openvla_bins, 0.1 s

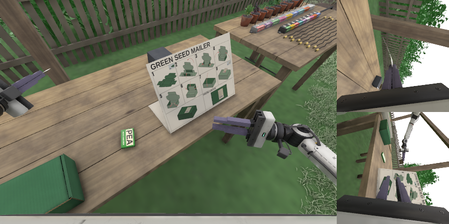R 177 41 537, -96 -14 23, -1 -83 -56, 22. L -488 -140 551, 9 -66 75, -39 -71 -59, 0. Base. Head 0 53. Camera 1362, 0 -61 -80

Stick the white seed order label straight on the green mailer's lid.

128 128 128 128 128 128 45 128 128 128 128 128 128 0 120 128 141 128 128
